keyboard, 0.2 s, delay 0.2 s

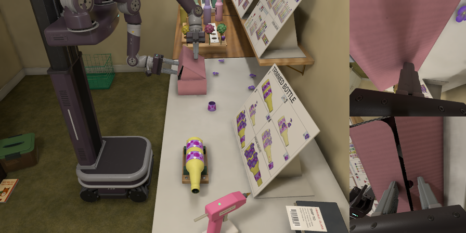R -32 689 1419, 97 24 -5, -24 97 1, 41. L 74 636 1425, -3 85 -53, 100 0 -5, 0. Base. Camera 777, -3 57 82, 100 5 0

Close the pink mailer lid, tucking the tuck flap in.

R> f2 x9 L> a3 f1
